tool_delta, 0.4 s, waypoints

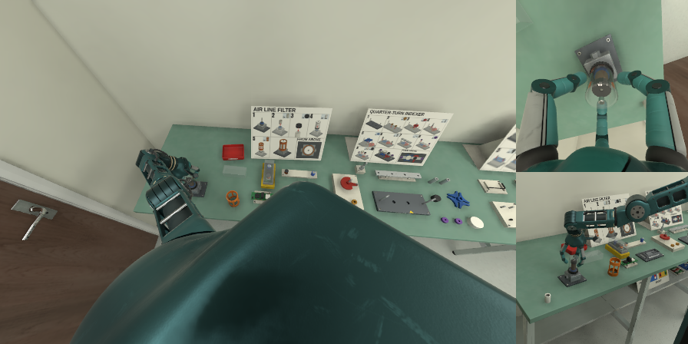R -344 757 391, 0 100 0, -85 0 -53, 54, tips 0 -35 153, 31 18 153, -30 17 152. Base. Camera 1718, 0 87 50, 100 0 0

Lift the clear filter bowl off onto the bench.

R500500500500500498493t500505500i496498500m502498501 B500500500
